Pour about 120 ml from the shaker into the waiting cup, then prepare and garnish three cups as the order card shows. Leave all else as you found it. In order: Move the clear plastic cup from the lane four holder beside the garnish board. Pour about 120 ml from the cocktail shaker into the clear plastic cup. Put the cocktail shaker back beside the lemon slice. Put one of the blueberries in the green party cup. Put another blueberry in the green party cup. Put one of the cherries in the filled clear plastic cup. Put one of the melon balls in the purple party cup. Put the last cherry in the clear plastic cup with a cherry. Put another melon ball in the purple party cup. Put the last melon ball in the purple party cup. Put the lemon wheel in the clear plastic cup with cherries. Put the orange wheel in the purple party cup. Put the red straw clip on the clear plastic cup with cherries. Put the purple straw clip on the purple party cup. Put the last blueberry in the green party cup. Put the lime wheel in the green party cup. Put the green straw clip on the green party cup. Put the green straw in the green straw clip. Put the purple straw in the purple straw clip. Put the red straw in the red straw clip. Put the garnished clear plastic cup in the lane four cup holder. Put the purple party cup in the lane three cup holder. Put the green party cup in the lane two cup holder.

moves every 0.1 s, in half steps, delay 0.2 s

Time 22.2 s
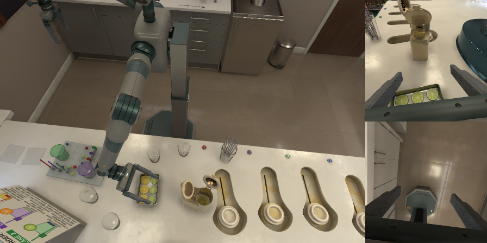C555 R319702550500600500508500600128e363649621 L479767334583552478482488402123e455658377

L602524510508508461500
L586520509506506467500
L562514506505504476500
L538508503501504486500
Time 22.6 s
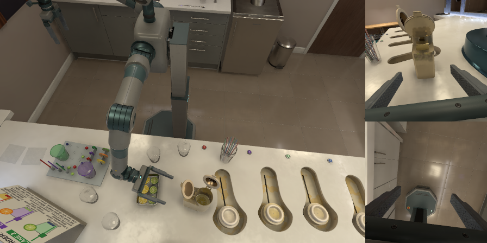C555 R319702549500600500508500600128e363649621 L497772335592531475475498403123e449670374

hold
hold
L504498503500500500500
hold
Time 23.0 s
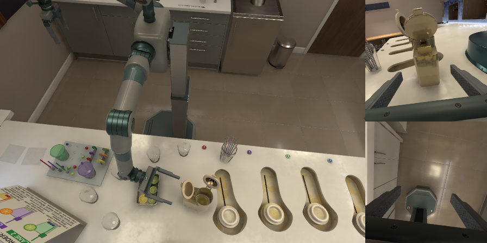C555 R319702550500600500508500600128e363649621 L502773335593526474473500404123e448674373

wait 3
L502500500
hold
hold
L502498502
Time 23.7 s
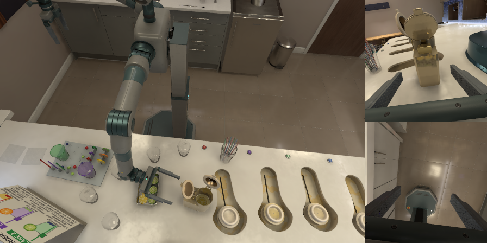C555 R319702550500600500508500600128e363649621 L502774335593526474473500404123e448674373

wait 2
L511500498500498500500
L522504492
L537510487500496500500
L548514483500494500500
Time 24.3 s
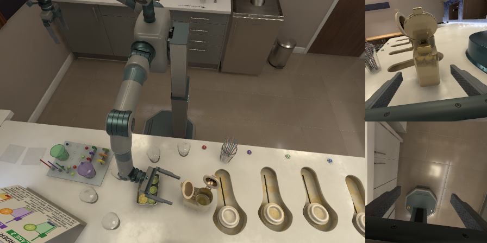C555 R319702550500600500508500600128e363649621 L504774334593526475474500403123e448675373

L561516481
L571518483
L579518483
L580520485500500502497
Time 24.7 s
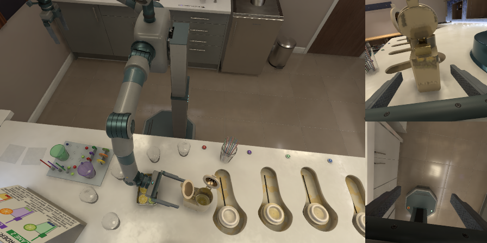C555 R319702549500600500508500600128e363649621 L513777331594525477477500403123e447679373

L576518484
L572518485500500502494
L570516485
L566516486500502500494
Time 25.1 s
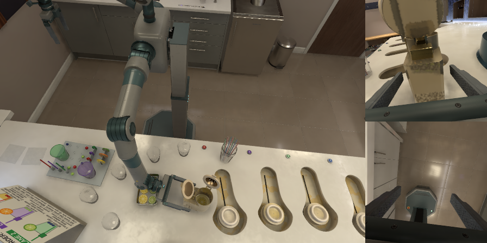C555 R319702550500600500508500600128e363649621 L527781328594526478477500403114e446686372

L553512490
L538508493
L521502496
L508500500500500502500
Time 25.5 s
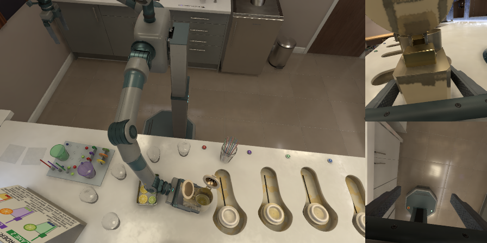C555 R319702549500600500508500600128e363649621 L537784325594525477476500403108e447692373

hold
hold
hold
L504500503500500500460
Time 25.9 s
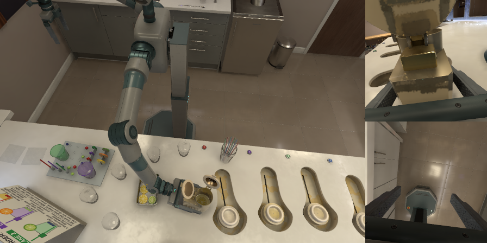C555 R319702550500600500508500600128e363649621 L537784325594526477476500403108e447693373

L504500503500500500460
L504498503500500500460
L502498502500500500490
L502498502500500500490
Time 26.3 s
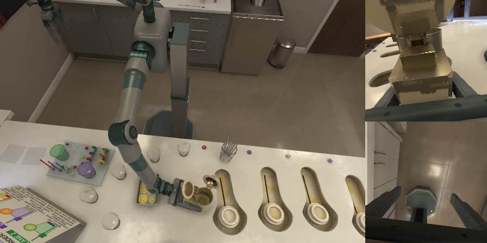C555 R319702549500600500508500600128e363649621 L538784325594526477476500403086e447693373

L502498502500500500490
hold
hold
hold
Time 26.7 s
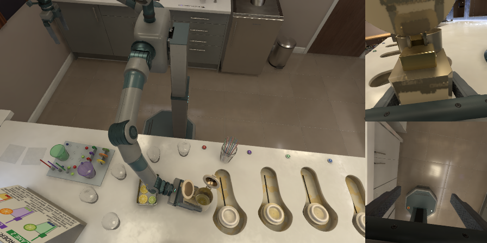C555 R319702550500600500508500600128e363649621 L538784325594526477476500403086e447693373

hold
L504484503
L502470502
L490454500504504501500
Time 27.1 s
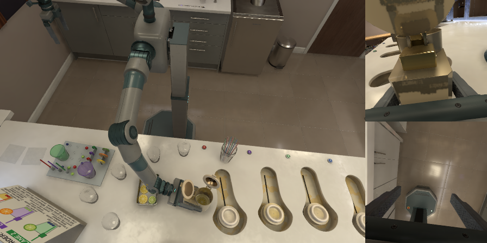C555 R319702549500600500508500600128e363649621 L537784325594526477476500403086e447693373

L475446501510510502500
L451452501520518504500
L435462500528524503500e511418506
L423474499532528504500
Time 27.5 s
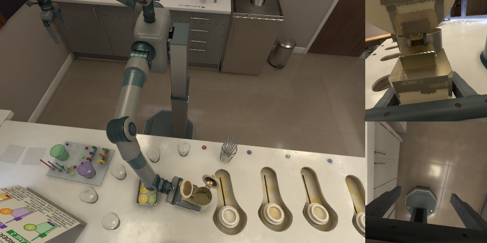C555 R319702549500600500508500600128e363649621 L533776325592528473471506405086e447681373

L419480497532530504500
L419482497532532504500
L417480496532532504500
L417478498532532502500
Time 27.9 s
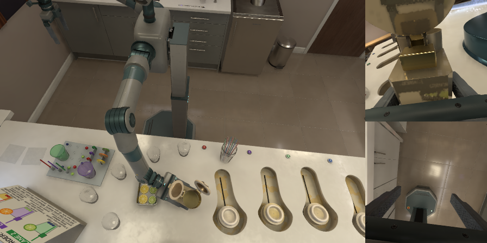C555 R319702549500600500508500600128e363649621 L518773324585537463453523415086e449667374

L417478498530532502500
L417478498530534502500
L417480498528536501500e507450516
L417480498527536499500e507454516
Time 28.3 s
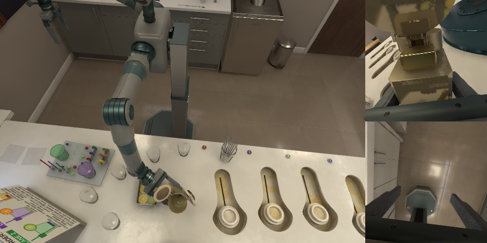C555 R319702549500600500508500600128e363649621 L503770323576546455437538432086e449657377

L416480500527536499500
L416478500525538499500
L416476500525538499500
L416476500523540496500
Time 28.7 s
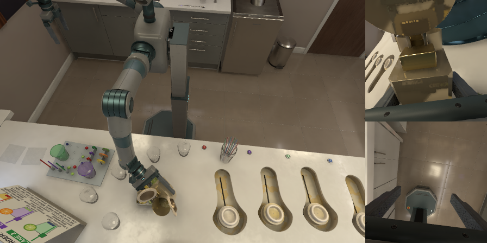C555 R319702549500600500508500600128e363649621 L487767323565555447424548456086e450648380

L414478500521540496500
L414478500519540496500
L414478500519540496500e499472514
L414478500517542495500e497472514
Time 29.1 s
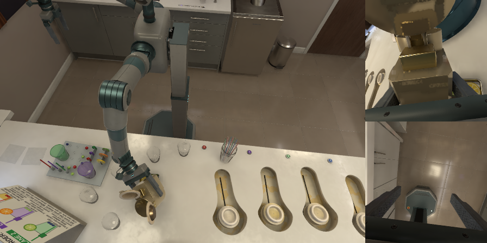C555 R319702549500600500508500600128e363649621 L470763322551562440418555487086e448641384

L414476500515542495500e493472515
L416476500513542494500e489474514
L414476502513542494500
L414474502513542494500
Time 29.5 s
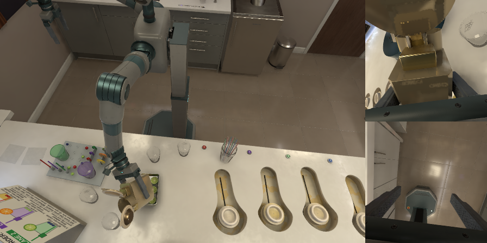C555 R319702549500600500508500600128e363649621 L456761322539566435420559512086e448635386

L416476502511544494500
L416474502509544494500
L414476504507544493500
L414474502506544491500e490486510
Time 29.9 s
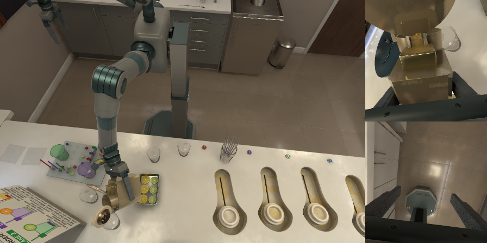C555 R318702549500600500508500600128e363649621 L440757322523570432429560537086e446630389

L414474502504544491500e492488511
L414474502503546493500e490488510
L418474502503544494500e488486512
L432476505503536494500e488488510
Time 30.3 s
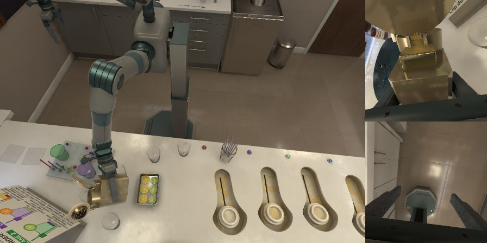C555 R319702549500600500508500600128e363649621 L424754321509571430446562557086e444627392

L450482505503526496500e489494506
L473488505502516498500
hold
hold
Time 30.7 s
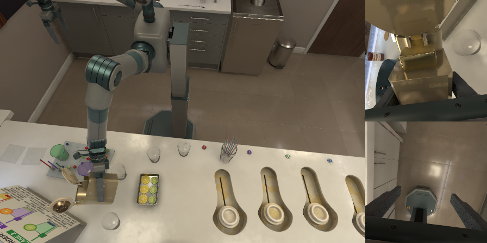C555 R318702549500600500508500600128e363649621 L413751321498573431460562567086e442625393

hold
hold
hold
L503492505
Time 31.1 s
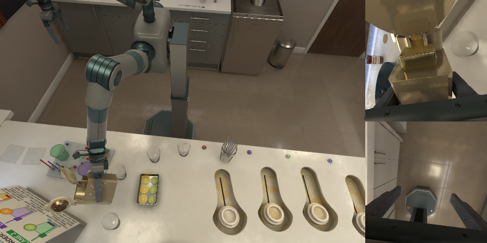C555 R319702549500600500508500600128e363649621 L413751321497573432461562568086e442625393

L503490505
hold
hold
hold
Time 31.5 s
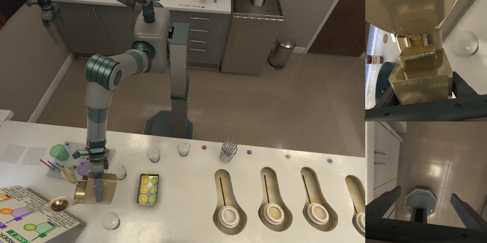C555 R319702549500600500508500600128e363649621 L413751322497573431461562568086e442625394

hold
hold
hold
hold
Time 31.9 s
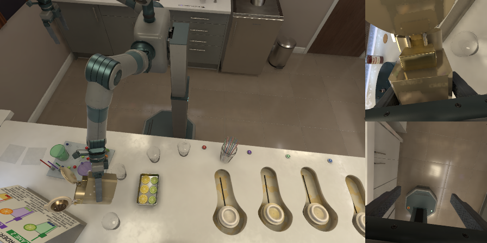C555 R319702549500600500508500600128e363649621 L413751322497573432461562568086e442625394

hold
hold
hold
hold
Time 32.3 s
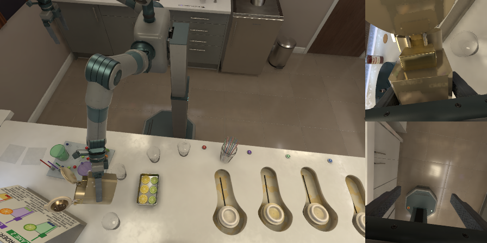C555 R319702549500600500508500600128e363649621 L413751322497573431461562568086e442625394

hold
hold
hold
hold
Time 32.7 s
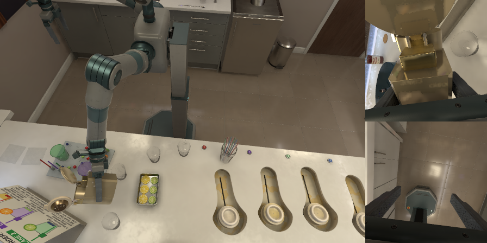C555 R319702549500600500508500600128e363649621 L413751322497573431461562568086e442625394

hold
hold
hold
hold
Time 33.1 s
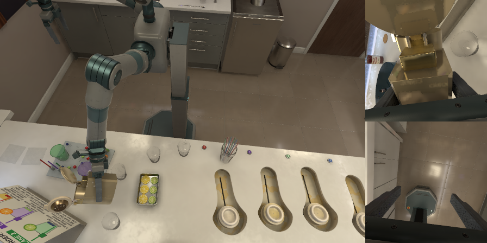C555 R319702549500600500508500600128e363649621 L413751322497573431461562568086e442625394

hold
hold
hold
hold
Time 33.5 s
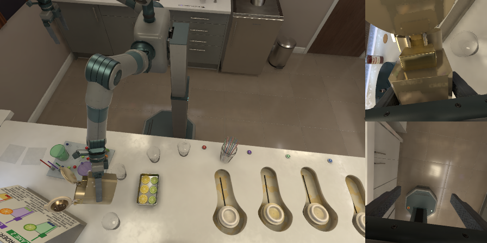C555 R319702549500600500508500600128e363649621 L413751322497573431461562568086e442625394

hold
hold
hold
hold
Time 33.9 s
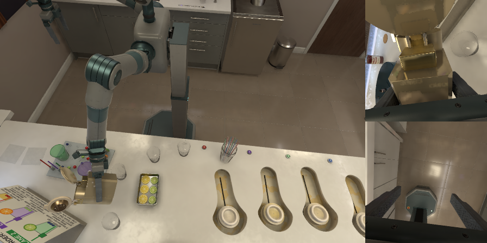C555 R319702549500600500508500600128e363649621 L413751322497573431461562568086e442625394

hold
hold
hold
hold
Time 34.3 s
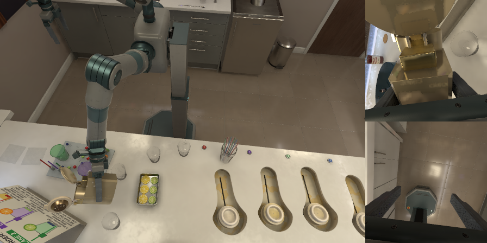C555 R319702549500600500508500600128e363649621 L413751322497573431461562568086e442625394

hold
hold
hold
hold
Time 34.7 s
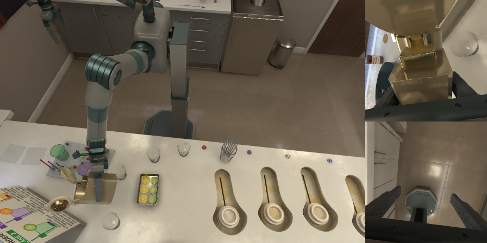C555 R319702549500600500508500600128e363649621 L413751322497573431461562568086e442625394

hold
hold
hold
hold
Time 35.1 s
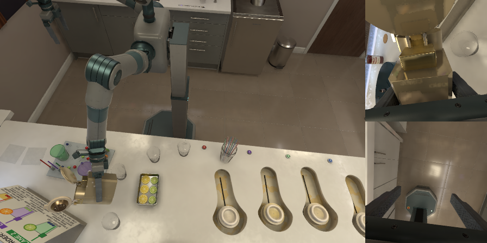C555 R319702549500600500508500600128e363649621 L413751322497573431461562568086e442625394

L510502512
L518512522498500500500
L529528538499500496500
L536536546499500494500
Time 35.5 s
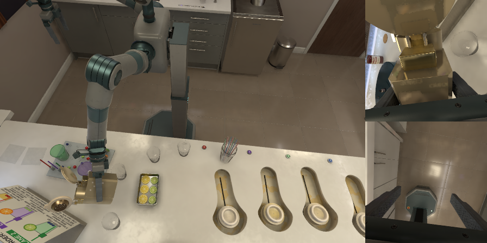C555 R318702549500600500508500600128e363649621 L414752323497573431461562568086e443625393

L532534543500500488500
L521524529501498482500
L511512514502498480500
L502504509501500482500
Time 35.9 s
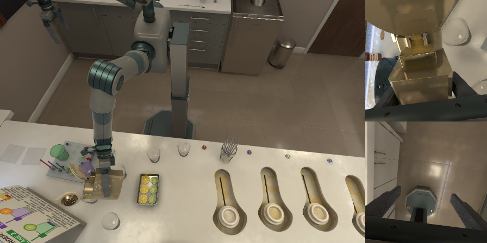C555 R319702549500600500508500600128e363649621 L420759329503573431465565567086e441629391

L501500504501500486500
L501498504500500490500
L504496503501500494500
L502496502501500496500
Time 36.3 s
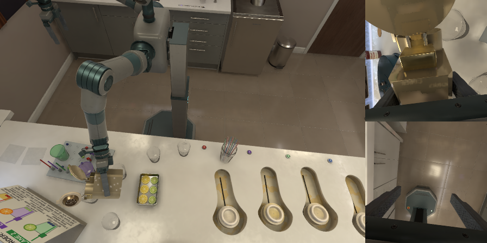C555 R318702549500600500508500600128e363649621 L419761330511573432472568568086e433630392

L502494502501500496500
L501496504
L501496504499500496500
hold
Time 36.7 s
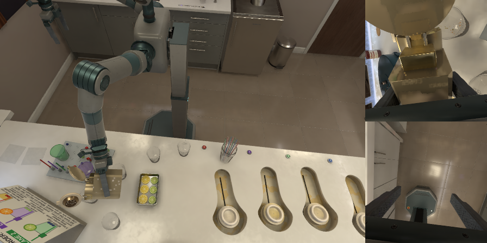C555 R319702549500600500508500600128e363649621 L419761330513573433474568569086e430630392

L502496502499500496500
hold
L501496504501500496500e492506498
Le492506498
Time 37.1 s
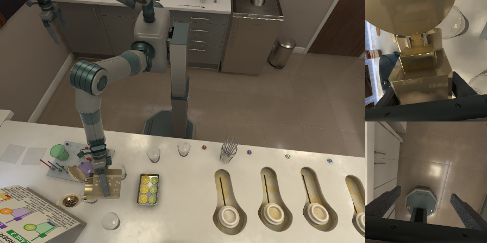C555 R319702549500600500508500600128e363649621 L419761330515572432476569568086e428631392

L501494504501502496500
L502494502
L502494502499500496500
L501496504
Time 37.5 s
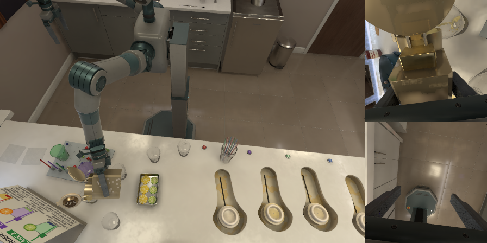C555 R319702549500600500508500600128e363649621 L419762330516572433478569569086e427631392

L501496504499500496500
L501496504
L502496502501500496500
hold
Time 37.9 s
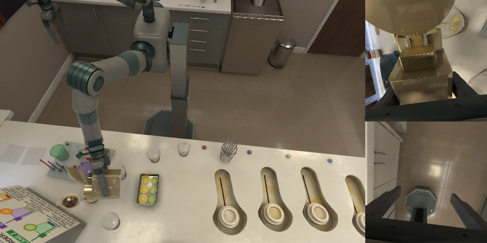C555 R318702549500600500508500600128e363649621 L419762330519571433480570569086e424632392

L502494502500500498500
L501494504500500498500
hold
hold
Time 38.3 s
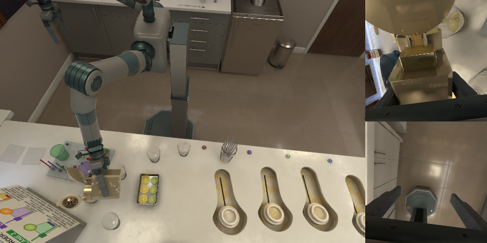C555 R319702549500600500508500600128e363649621 L419762330520572433482570569086e423632393

hold
hold
hold
hold
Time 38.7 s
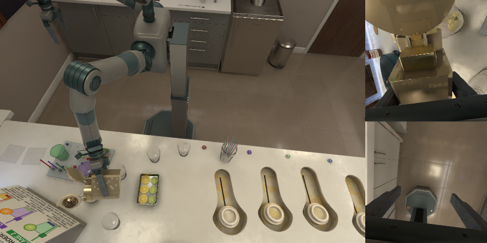C555 R319702549500600500508500600128e363649621 L419762330521572433482570569086e422632393

hold
hold
hold
hold
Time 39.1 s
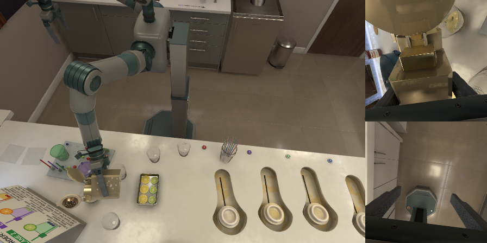C555 R319702549500600500508500600128e363649621 L419762330521572433482570569086e422632393

hold
hold
L504492503499500506500
L504490503498500510500
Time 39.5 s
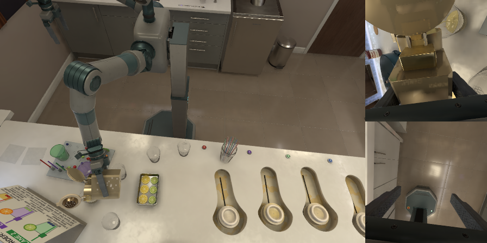C555 R319702549500600500508500600128e363649621 L419762330521572433482570569086e422632393

L506488503497500516500
L507486505498500520500
L507484505497500526500
L506482503497500528500
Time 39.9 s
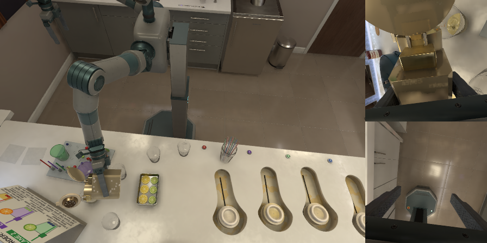C555 R319702549500600500508500600128e363649621 L419761330515572433477569569086e428631392

L502482498497500528500
L497476493497500526500
L484464479498500522500
L470452464497500516500
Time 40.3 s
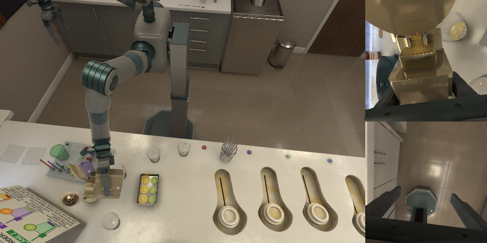C555 R319702549500600500508500600128e363649621 L419759329502573431465565568086e441629391

L469452461
L477462471499500504500
L489476486
hold
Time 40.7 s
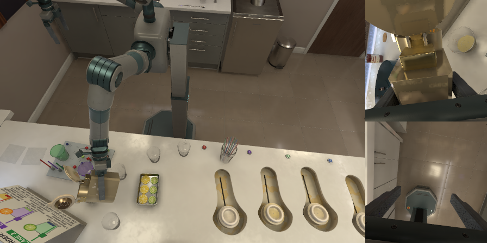C555 R318702549500600500508500600128e363649621 L414752323498572431461563567086e442625393

hold
hold
hold
L501494504
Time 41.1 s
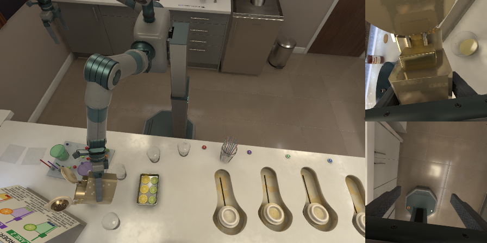C555 R319702549500600500508500600128e363649621 L413751322497572431461563567086e442625394

hold
hold
hold
hold
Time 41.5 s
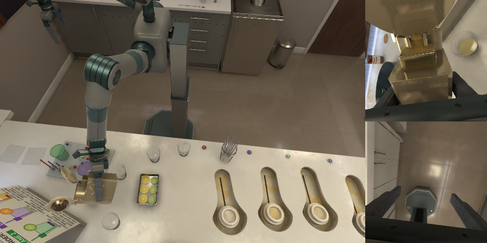C555 R318702549500600500508500600128e363649621 L413751322497572431461563567086e441625394

hold
L503496505
L508502512
L516510521
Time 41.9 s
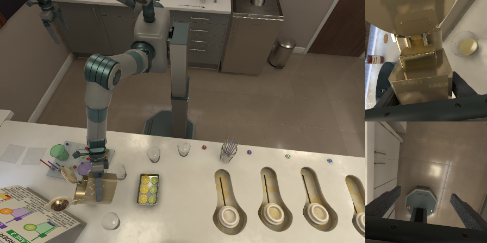C555 R319702549500600500508500600128e363649621 L413751322497572431461563567086e441625394

L528524536498500498500
L536536546499500494500e508528481
L533536541501500486500e483526484
L523526529504500480500e458518494
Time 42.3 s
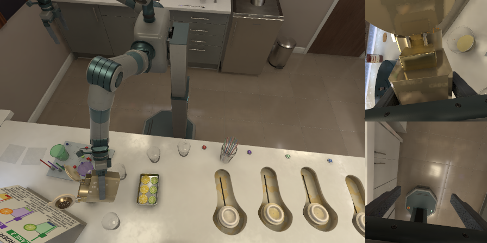C555 R319702549500600500508500600128e363649621 L417756327498572431462564567086e444627392

L509514514505500476500
L500508508503500476500
L499502504500500478500
L499502504502500480500
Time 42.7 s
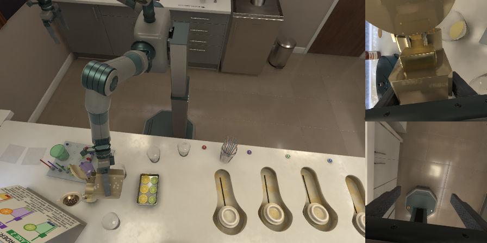C555 R318702549500600500508500600128e363649621 L419760330509573432471567568086e435630391

L502500502501500484500
L499500504500500488500
L499498504500500492500
L499498504501500494500
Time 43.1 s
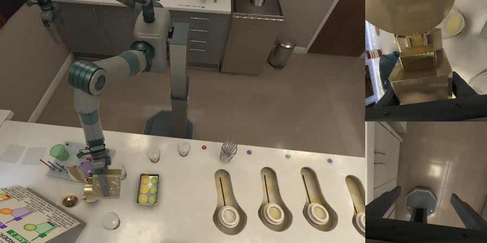C555 R319702549500600500508500600128e363649621 L419762330518572433479570569086e425631393

L502496502501500496500
L502496502501500496500
hold
L502496502498500498500
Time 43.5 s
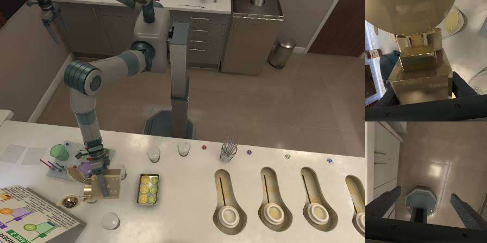C555 R319702549500600500508500600128e363649621 L419762330521572433482570569086e422632393

L502496502499500496500
hold
L501496504501500496500
L501496504500500498500
